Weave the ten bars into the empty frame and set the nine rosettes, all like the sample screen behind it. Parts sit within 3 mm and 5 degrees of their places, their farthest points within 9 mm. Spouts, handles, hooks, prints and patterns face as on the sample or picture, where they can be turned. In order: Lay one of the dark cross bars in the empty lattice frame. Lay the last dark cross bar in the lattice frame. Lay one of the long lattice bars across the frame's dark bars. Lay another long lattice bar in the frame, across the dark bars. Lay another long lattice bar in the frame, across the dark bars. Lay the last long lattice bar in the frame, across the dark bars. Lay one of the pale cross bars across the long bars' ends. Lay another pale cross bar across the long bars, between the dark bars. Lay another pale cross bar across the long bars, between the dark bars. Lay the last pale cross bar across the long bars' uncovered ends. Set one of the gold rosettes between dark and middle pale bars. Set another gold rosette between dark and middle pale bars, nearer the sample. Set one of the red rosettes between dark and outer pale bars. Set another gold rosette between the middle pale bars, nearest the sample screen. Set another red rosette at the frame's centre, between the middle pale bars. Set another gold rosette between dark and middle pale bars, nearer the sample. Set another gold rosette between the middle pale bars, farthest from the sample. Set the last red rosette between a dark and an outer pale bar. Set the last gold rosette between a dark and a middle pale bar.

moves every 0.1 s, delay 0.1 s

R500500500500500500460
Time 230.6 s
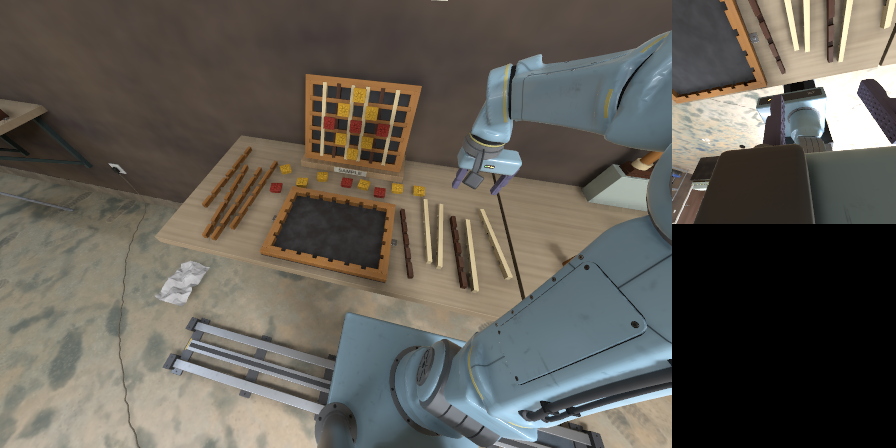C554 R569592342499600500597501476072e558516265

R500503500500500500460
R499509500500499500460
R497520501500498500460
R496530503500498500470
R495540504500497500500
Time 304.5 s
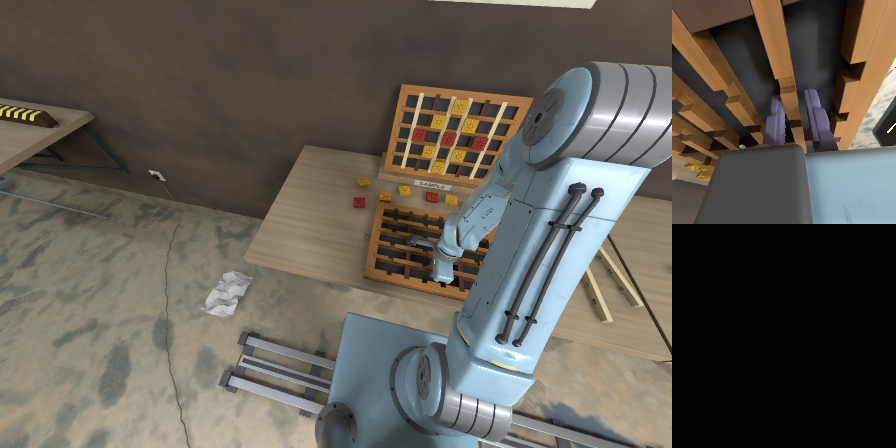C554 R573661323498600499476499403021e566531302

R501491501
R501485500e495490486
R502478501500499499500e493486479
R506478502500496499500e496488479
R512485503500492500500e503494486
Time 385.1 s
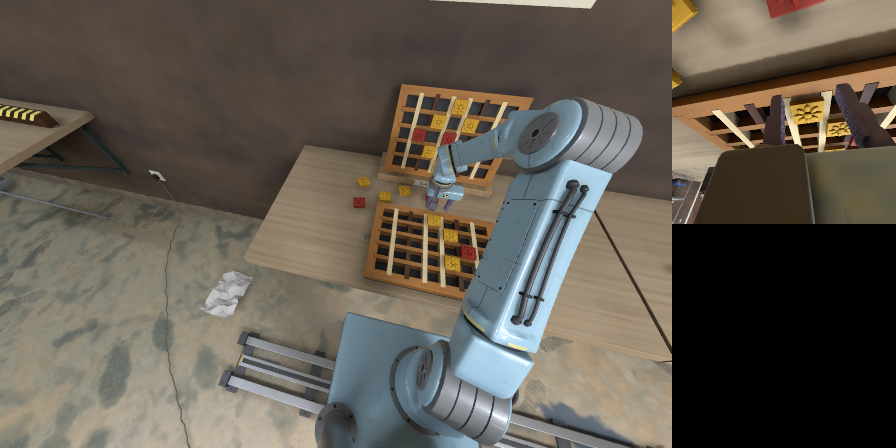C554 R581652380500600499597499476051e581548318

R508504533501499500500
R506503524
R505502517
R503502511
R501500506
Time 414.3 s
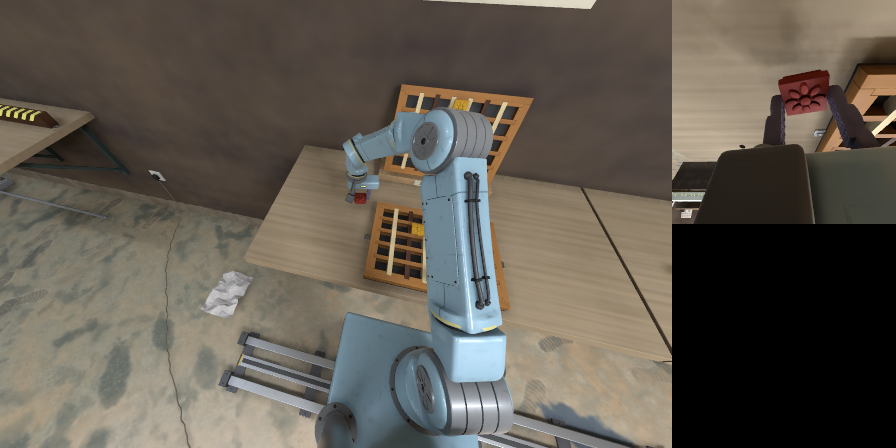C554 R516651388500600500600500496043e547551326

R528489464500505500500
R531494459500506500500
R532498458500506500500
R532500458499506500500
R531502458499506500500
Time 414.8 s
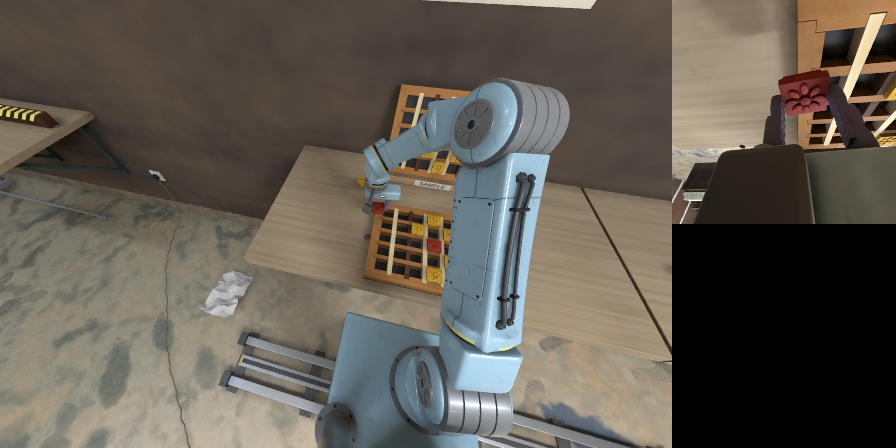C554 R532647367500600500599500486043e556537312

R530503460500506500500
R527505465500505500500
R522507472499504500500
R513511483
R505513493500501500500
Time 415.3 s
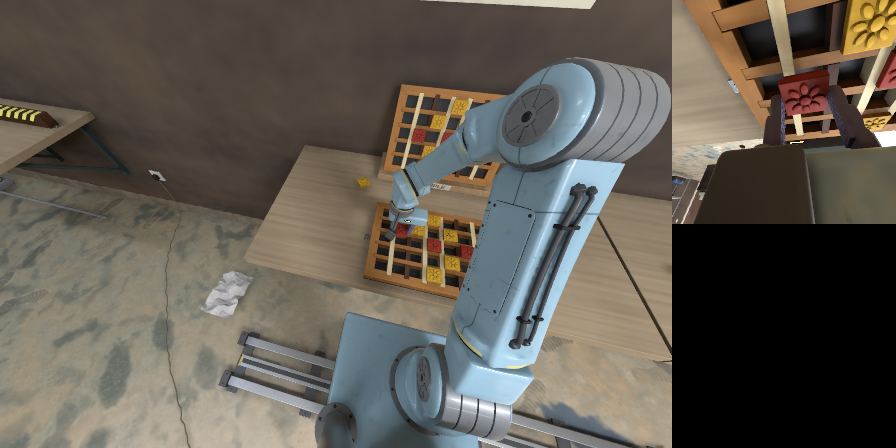C554 R547649348500600499597500476043e561532304

R501510498
R500505500
R500502500
hold
hold
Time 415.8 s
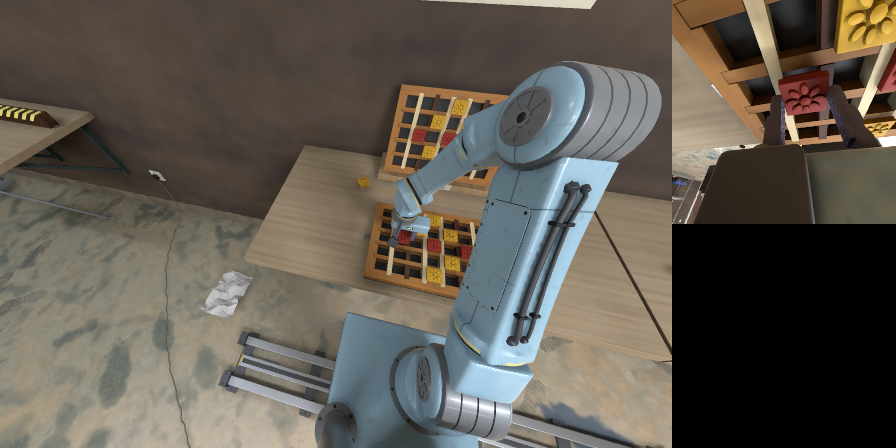C554 R547653347500600500597500476043e560533305

hold
hold
R500503500499500499500e502502503
R500505500499500498500
R500506500
R500505500
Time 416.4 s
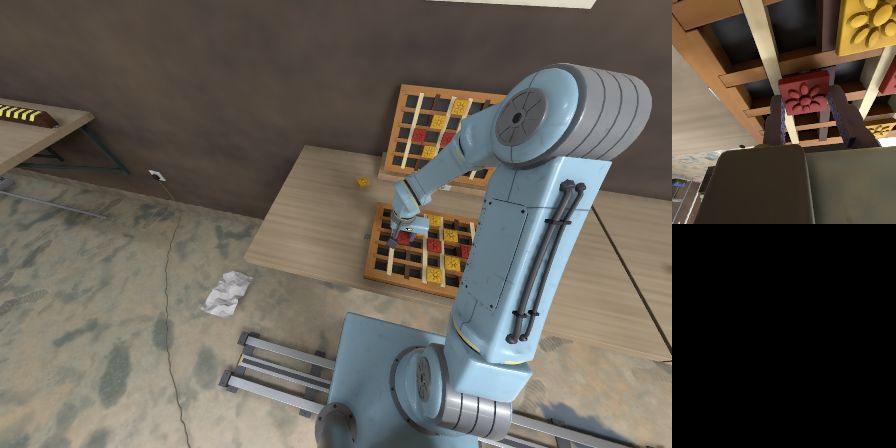C554 R547655347502600499597498476043e560534307

R500505500
R500505500
R500506500
R500507500
R500505500
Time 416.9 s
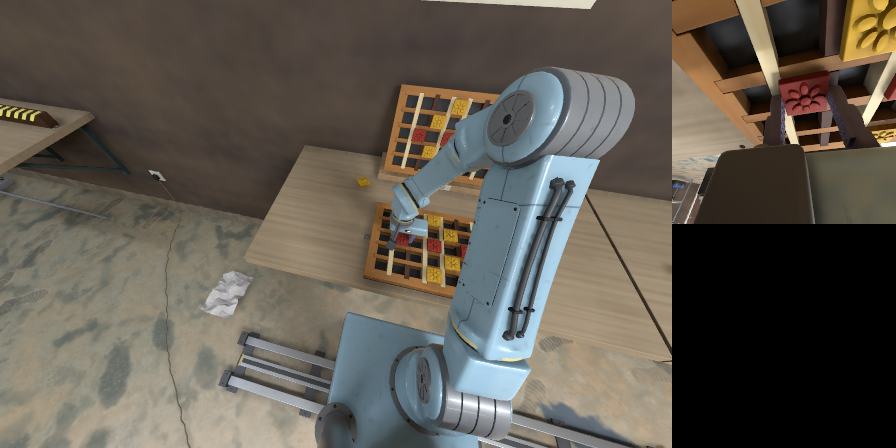C554 R547657347502600499597498476043e560535309

hold
R500503500
R500502500
hold
R500501500
hold
hold
R500501500500500500510
R500501500500500500508
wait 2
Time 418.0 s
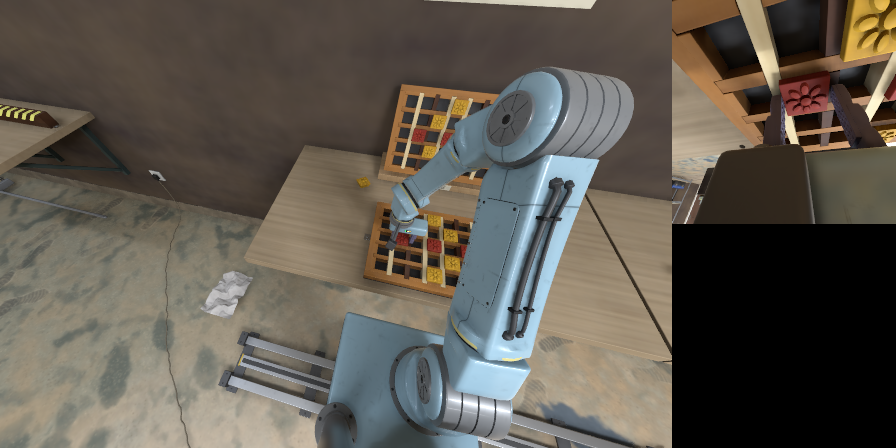C554 R547657347502600499597498476051e560535309

R500500500
R498500500
R498497501
R499492501
R498487506500498500500
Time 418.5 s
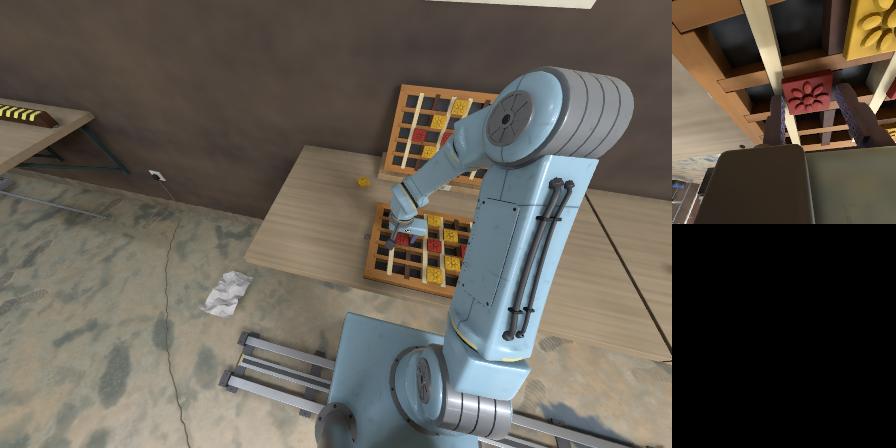C554 R547656347502600499597498476051e559534308

R494484515500496500500
R490485526500494500500
R486491537500491501500
R483496545500489501500
R483498548500489500500
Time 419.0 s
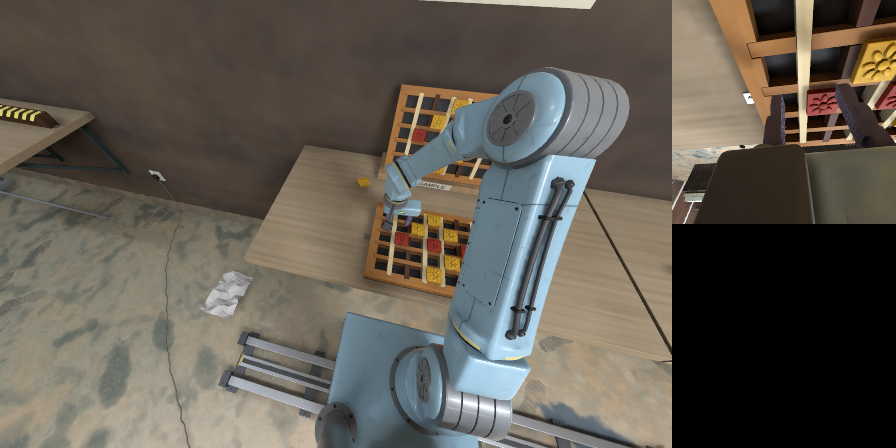C554 R541649364501600499599499490051e559538312

R482498548500488500500
R482500549500488500500
R482503549500488500500
R482505548501489500500
R482506548501489501500
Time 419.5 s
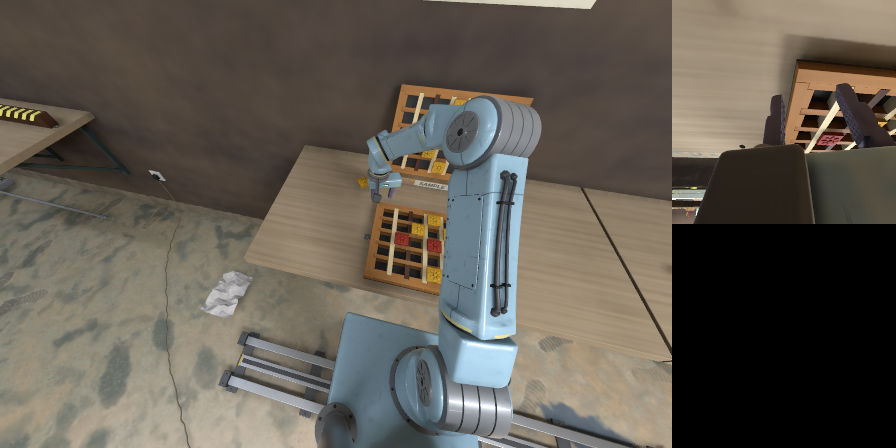C554 R531650388501600499599499510051e557549325

R482507548501488501500
R484508543501489500500
R486508537500492500500
R490506529500494500500
R493504521501495500500
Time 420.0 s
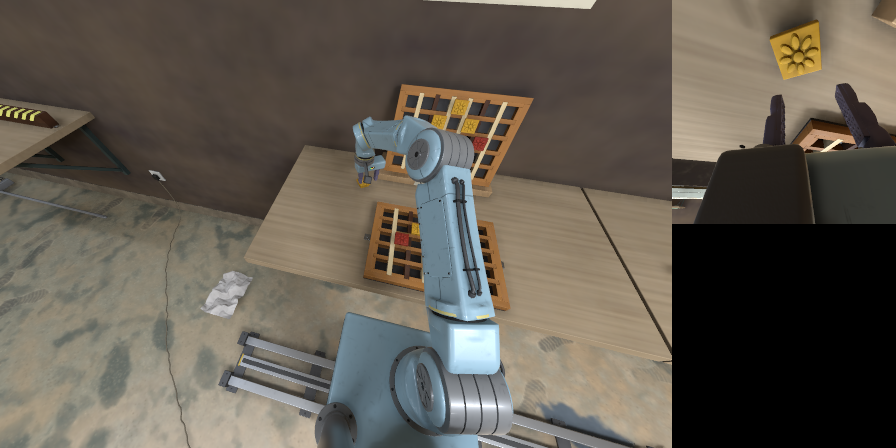C554 R522654412500600499595500530051e548573340

R495502513501497500500
R497501507
R499501503500499500500
hold
hold
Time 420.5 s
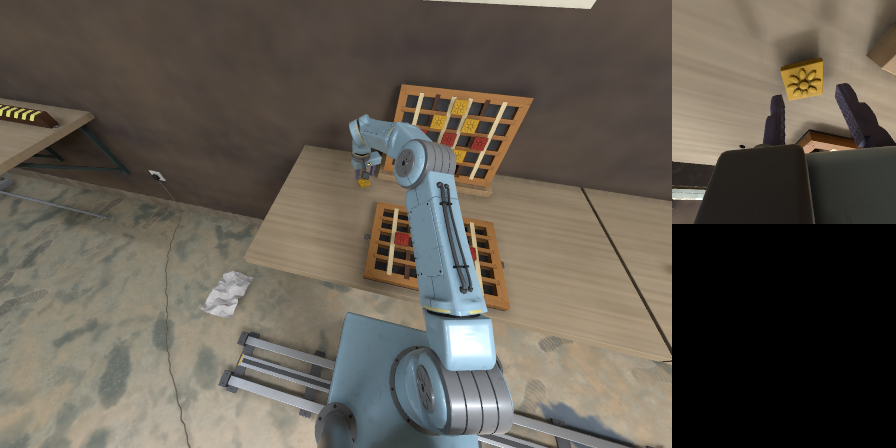C554 R521654416500600499594500533051e546578342

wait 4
R500505500
R500511500500499500500
R500514499500498500500
R500513499
R500510500
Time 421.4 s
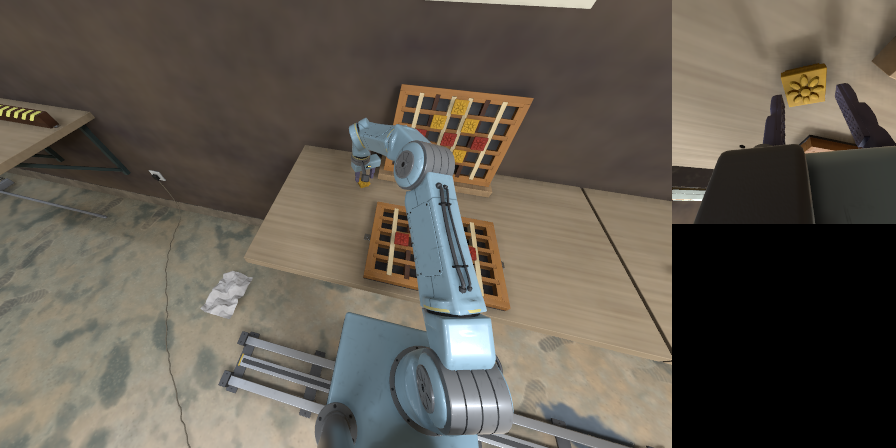C554 R521658415500600499594500535051e546579343

R500506500
R500502500
R500501500
R500501500500500500460
R500501500500500500460
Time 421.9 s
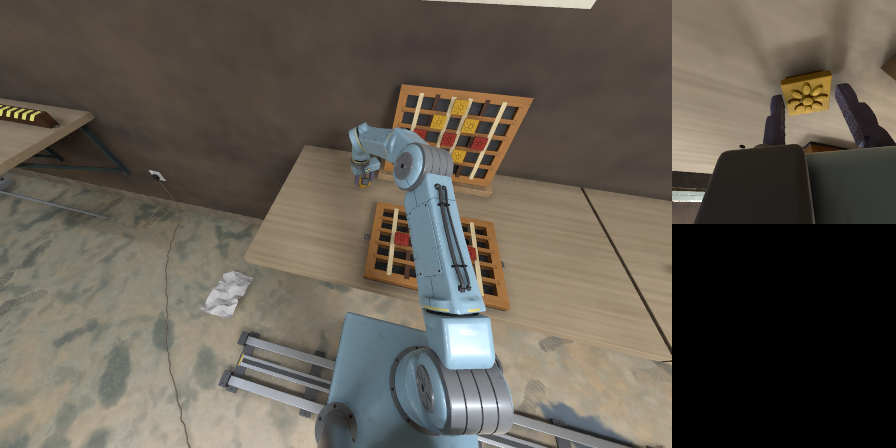C554 R521661415500600500594500535051e546581343

R500500500500500500460
R500500500500500500490
R500499500500500500490
R500494500500500500490
R500487500
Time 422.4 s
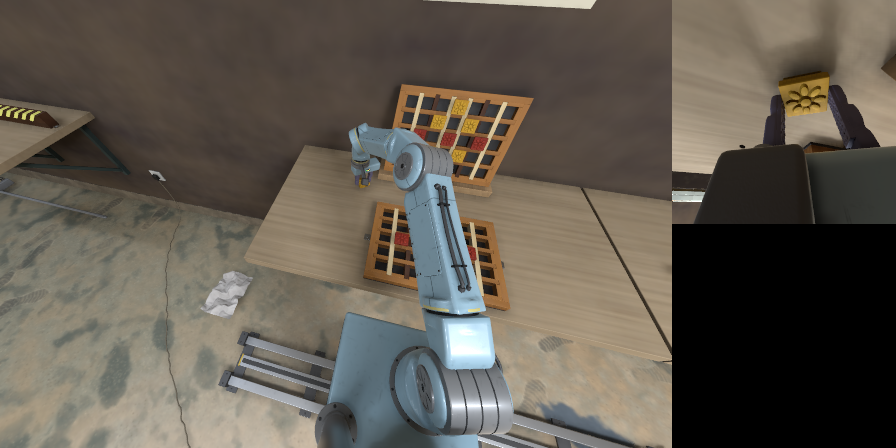C554 R521661415500600500594500535043e546581343

R501477497
R503470492500502500500e508478491
R509473480500504500500
R514482468500506500500
R518489458500509501500
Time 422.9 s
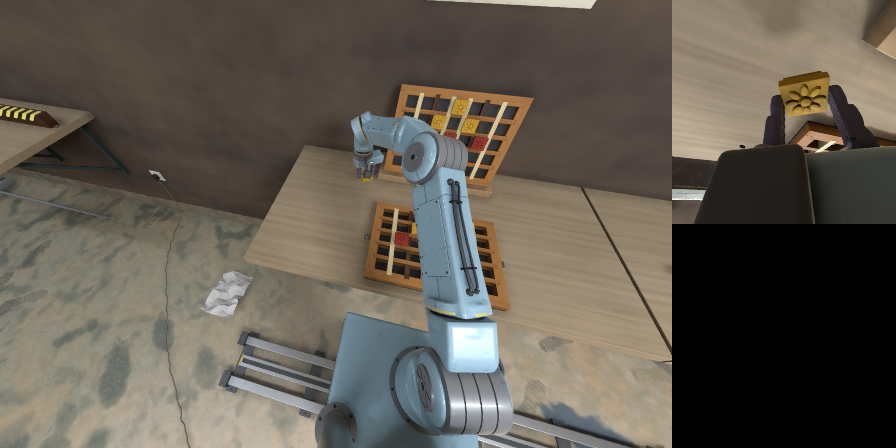C554 R523650411500600500595500532043e549571339

R520493452500510500500
R521496450499510500500
R521497450499510500500
R521498450499510500500
R521499450500510500500
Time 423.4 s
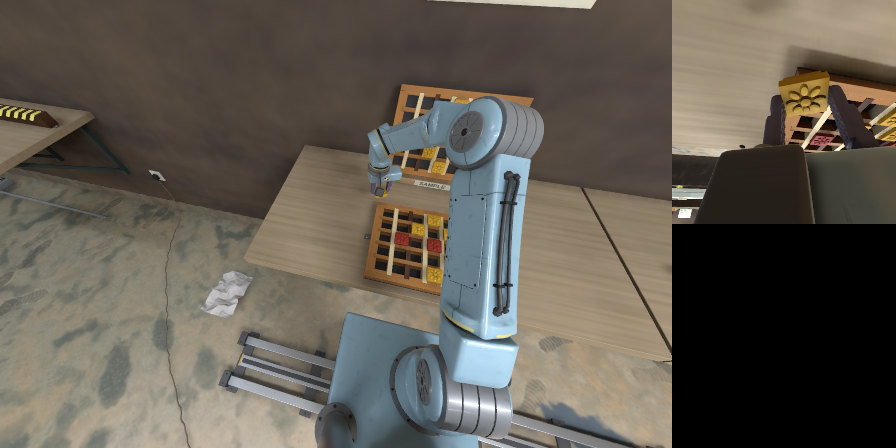C554 R535645383500600500599500512043e560545320

R521500450500510500500
R521501450499510500500
R521502451499510500500
R521503450499510500500
R520504451500510500500
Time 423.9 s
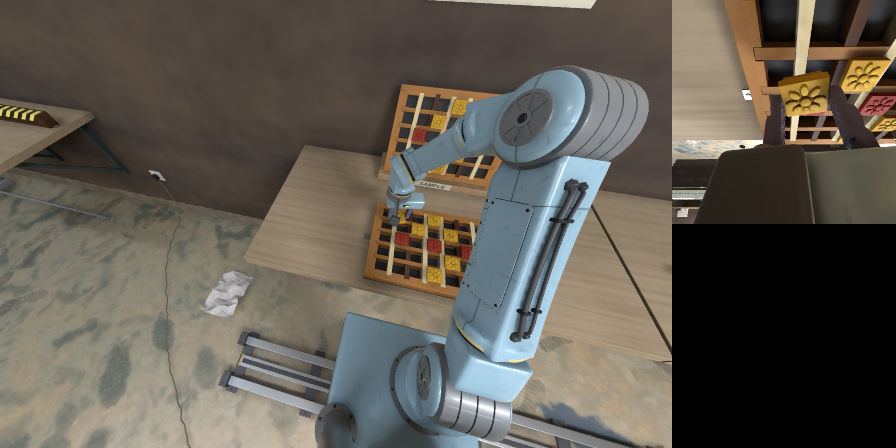C554 R545646358500600500600500494043e563534306

R520505453500510500500
R518505458499509500500
R515507466499507500500
R509510479500504500500
R504512490
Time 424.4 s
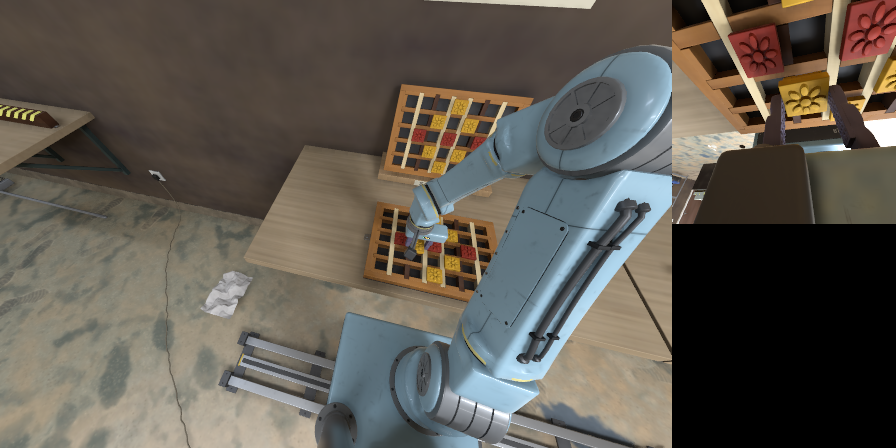C554 R556649335500600500597500477043e564527295

R501510497
R500506500
R500503500
hold
hold
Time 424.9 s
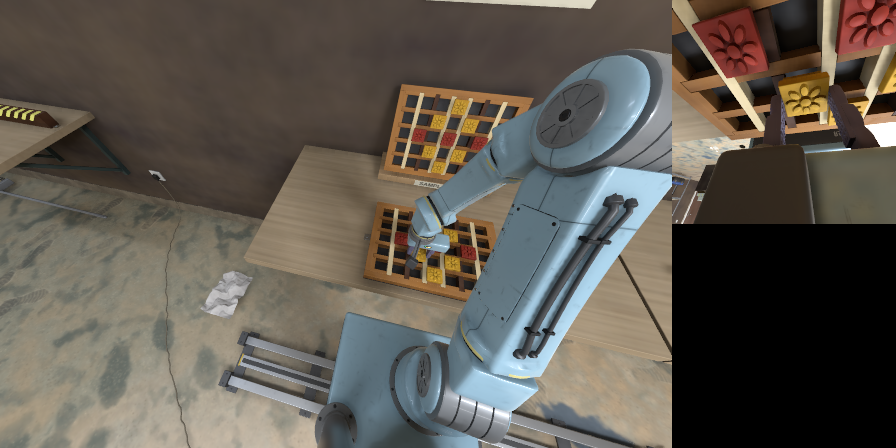C554 R557653332500600500597500476043e564528297

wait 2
R501502500499501500500
R501505500
R501506500499500500500
R500505499
R500505500
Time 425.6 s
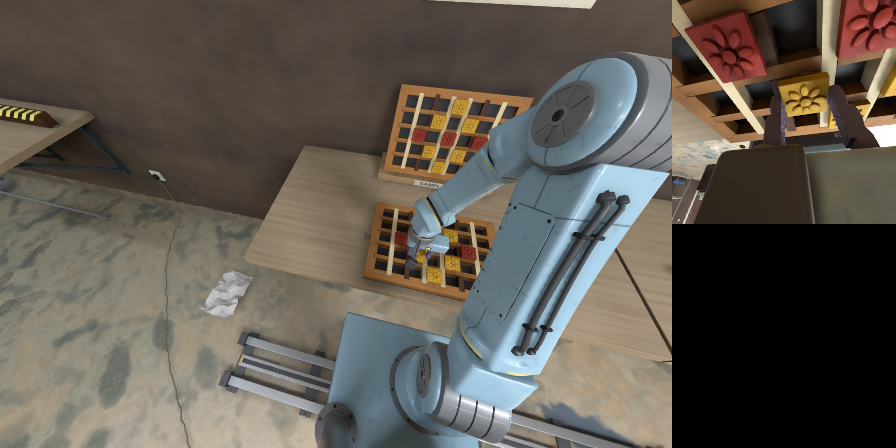C554 R557655332500600498597500476043e564529300

R500506500
R500507500
R500506500
R500505500
hold
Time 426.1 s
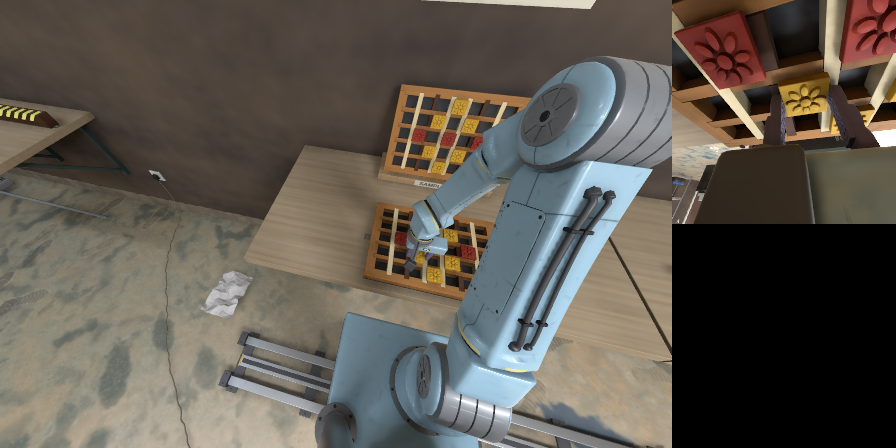C554 R557657332500600498597499476043e564531302

R500503500
R500502500
R500501500
hold
hold
R500501500500500500510
R500501500500500500508
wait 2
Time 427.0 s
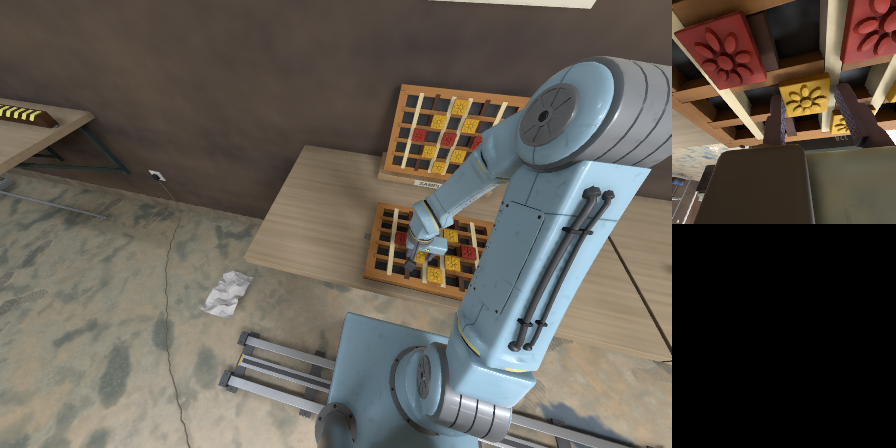C554 R557657332500600498597499476051e564531302

R500500500
R498500500
R498497500
R499492500
R500484500500500500521
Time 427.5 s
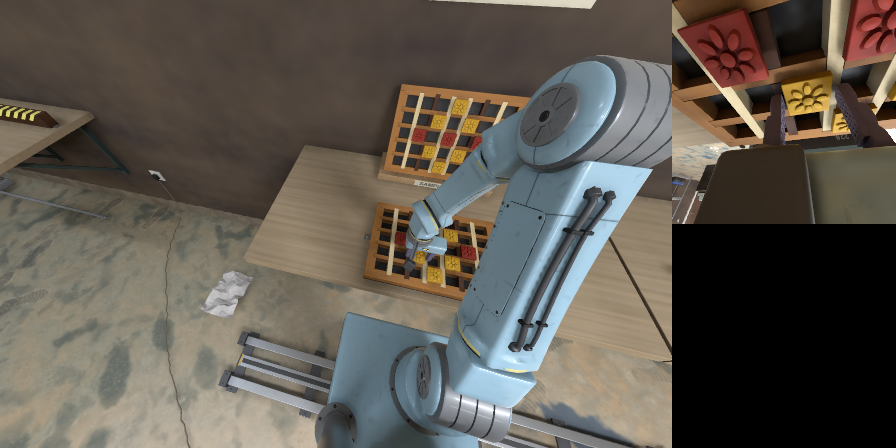C554 R556656332500600498597499476051e564530300

R500474499
R500465495
R501459488
R502457480
R502459474501500500500
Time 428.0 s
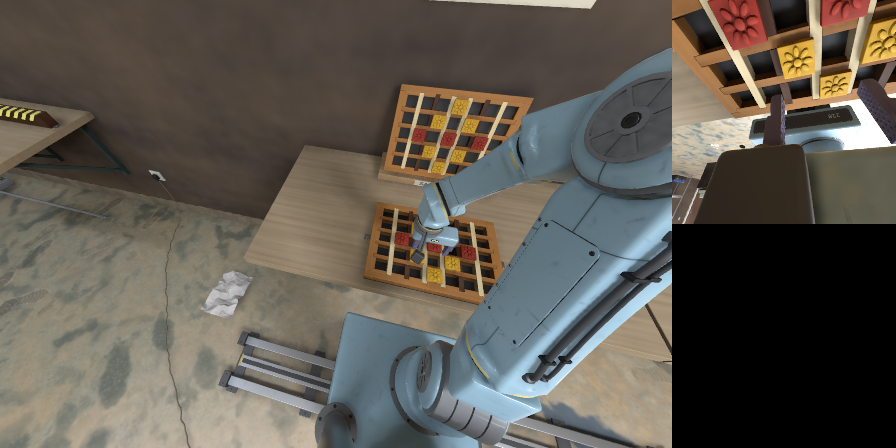C554 R557636327500600498597499475072e561520278

R502466474
R501471477
R501478483
R501485487
R501491492
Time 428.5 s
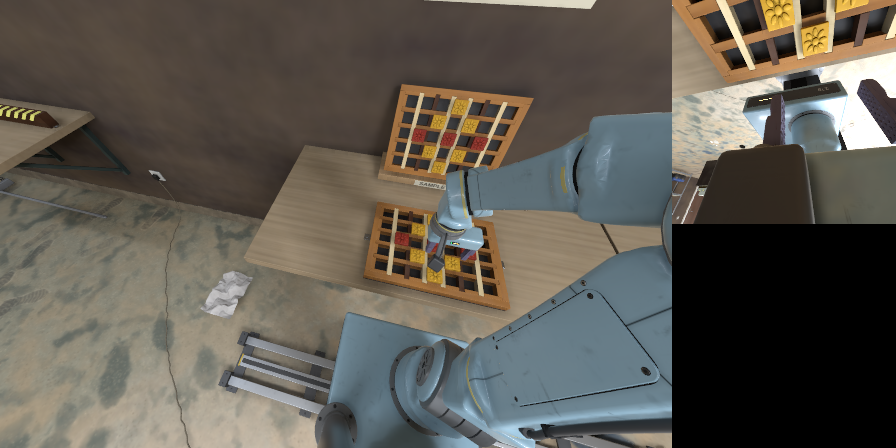C554 R557621315500600500597500476072e551515256

R501495496
R501497499
hold
R500500500
hold
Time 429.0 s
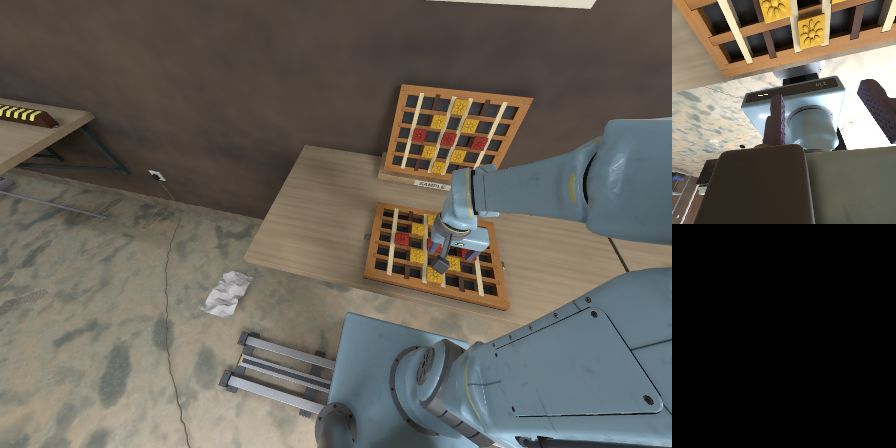C554 R558620314500600499597500476072e550515254

hold
hold
hold
hold
hold
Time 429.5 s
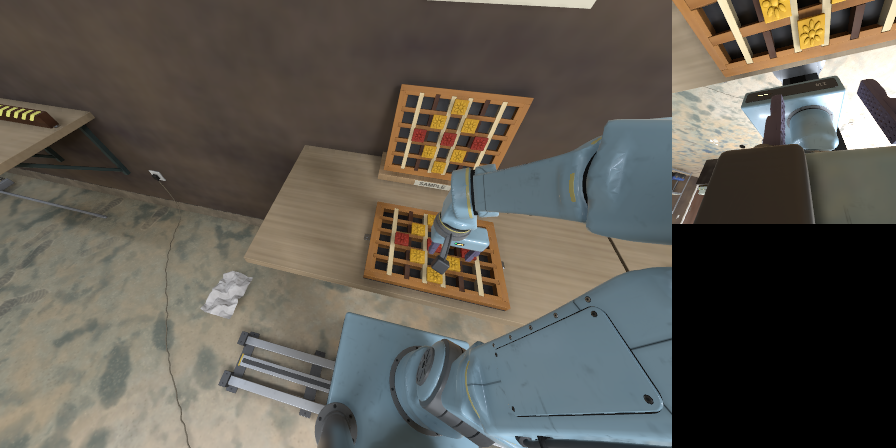C554 R558620314500600499597500476072e550515254

hold
hold
hold
hold
hold
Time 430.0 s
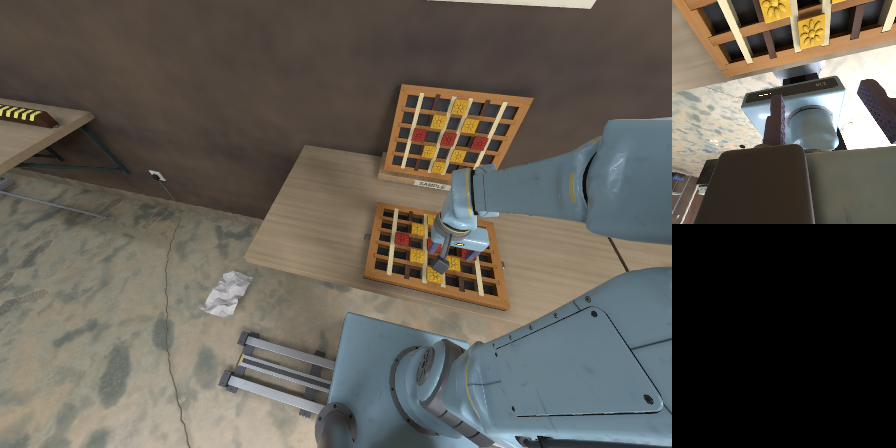C554 R558620314500600499597500476072e550515254

done
